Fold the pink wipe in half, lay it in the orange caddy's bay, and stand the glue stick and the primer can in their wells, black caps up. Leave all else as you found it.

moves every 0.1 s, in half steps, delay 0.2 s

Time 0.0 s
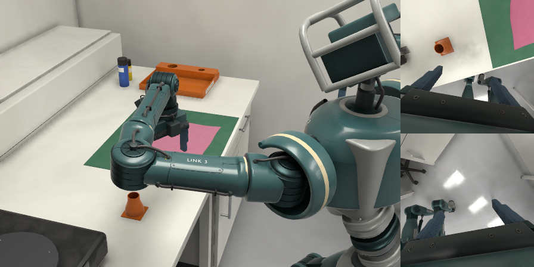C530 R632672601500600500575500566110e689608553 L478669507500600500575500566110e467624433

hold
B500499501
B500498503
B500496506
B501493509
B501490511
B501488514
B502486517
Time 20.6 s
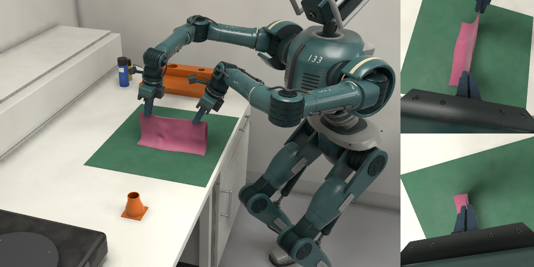C530 R455685600483599504530501595002e498625665 L498685587456588515531500595002e554633512

R517552554 L519554554
R517550552 L517552552
R515548546 L514546544
R512540536 L512538536
R508526524 L508526524e494508522
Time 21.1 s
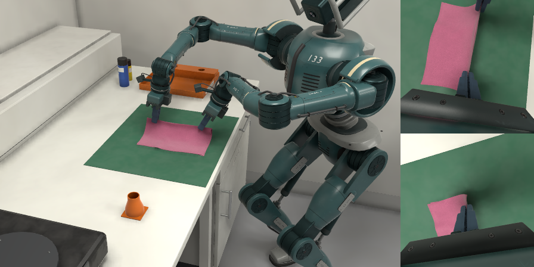C530 R459699614484599505530501595002e502630678 L502699602456588515531499595002e550641523

R504516516 L504516516
R502508508 L502508506
hold
R500500500
hold
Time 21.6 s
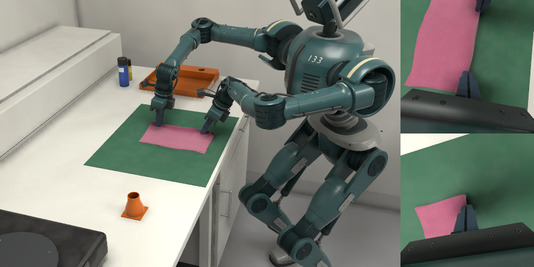C530 R461704619484599505530501595002e503631681 L504704606456588515531500595002e549643527

R500500500500500500516 L500500500500500500516
hold
hold
hold
R500498500 L500498502500500500503
R500490500 L500486502
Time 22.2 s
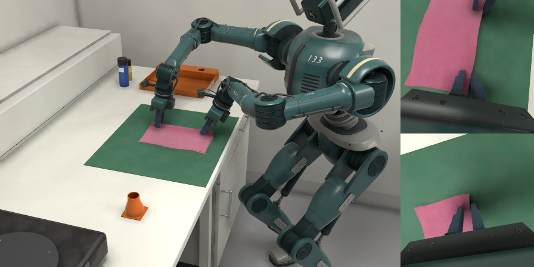C530 R461704619484599505530501595018e503631681 L504704606456588515531500595018e549643527

R500480502500500500503 L502470504500500500513
R500464506 L504448500
R502450506500500500506 L506432490500500500519
R508444502500506500500 L510422466
R516448496500514498506 L513422440500500500521
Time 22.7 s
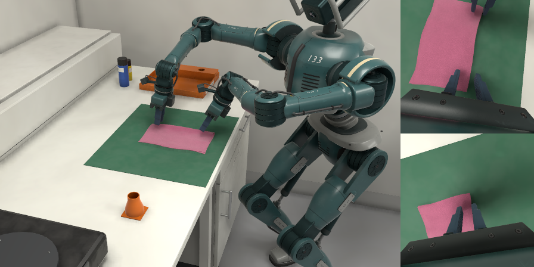C530 R461699620484599505530501595025e504629683 L504696606456588515531499595039e549638525

R530458484498530498500 L517430418e531458422
R546470471494546498506 L519440406500500498512e541460416
R558480463494558498500e494484482 L519448396
R564486457494566496506e490486472 L521456392
R564488455492568496500e490488472 L521462390498500500500
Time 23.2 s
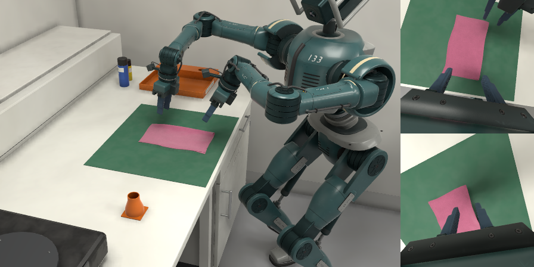C530 R469687616486599506554503584039e504625681 L509677587456588515531499595070e559628505

R566492455492568496500e490494470 L521470388
R565492453492568496500e490494468 L521478392
R565492453492568496500e490494466 L521486398
R565494453492568496500e492490470 L515492422
R565498453492568496500 L509498450
